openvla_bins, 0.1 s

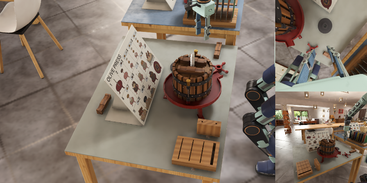R 321 -290 1797, 9 72 68, -52 -55 65, 50. Base. Camera 1274, -9 -72 -69

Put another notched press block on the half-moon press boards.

142 130 146 126 109 109 93 128 128 128
